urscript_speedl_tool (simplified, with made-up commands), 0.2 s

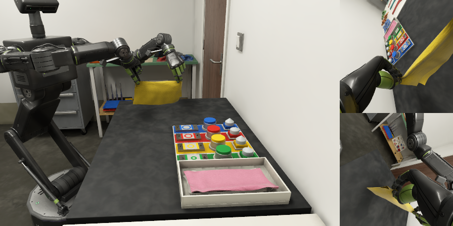R -167 316 1169, 39 92 8, -17 -1 99, 0, tips 15 41 122, 23 55 124, 6 55 124, -10 43 56, -22 42 51. L 41 317 1206, 36 93 7, -17 -1 98, 0, tips 16 -38 125, 24 -51 126, 6 -50 125, -10 -43 56, -22 -42 51. Base. Camera 494, -1 38 92, 100 2 0

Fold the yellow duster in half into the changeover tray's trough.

right: speedl(in_tool([-0.098, -0.053, 0.005, 0.02, -0.10, -0.01]), a=5)
right: rq_move(255)
right: set_thumb([0.000, 0.000, 0.000])
right: set_index([0.000, 0.000, 0.000])
right: set_middle([0.000, 0.000, 0.000])
right: set_ring([0.000, 0.000, 0.000])
right: set_little([0.000, 0.000, 0.000])
left: speedl(in_tool([-0.094, -0.052, 0.008, -0.01, -0.19, 0.01]), a=5)
left: rq_move(254)
left: set_thumb([0.000, 0.000, 0.000])
left: set_index([0.000, 0.000, 0.000])
left: set_middle([0.000, 0.000, 0.000])
left: set_ring([0.000, 0.000, 0.000])
left: set_little([0.000, 0.000, 0.000])
set_base([0.000, 0.000, 0.00])
